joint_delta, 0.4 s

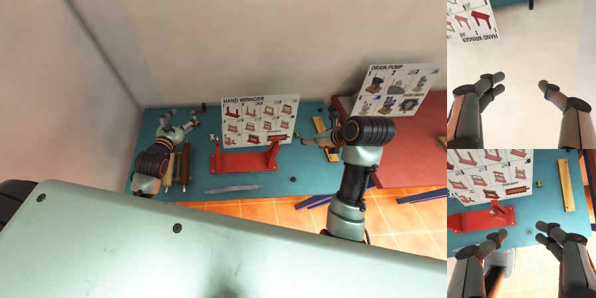R joints 8 11 127 14 -110 90, 485 -257 345, 41 4 -91, 15 -99 2, 46, tips 0 -32 146, 12 31 147, -12 31 147. L joints -28 3 137 0 -31 -91, 486 240 398, 98 -2 -19, 3 100 6, 55, tips 0 37 145, 12 -35 147, -12 -36 147. Torso joints 916. Base. Camera 115 12 860, 48 9 -87, 19 -98 0

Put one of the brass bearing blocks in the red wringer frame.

R504497493497501497501t500500500i500500500m500500500 L506501495501497501501t500500501i500500500m500500500 B556495504
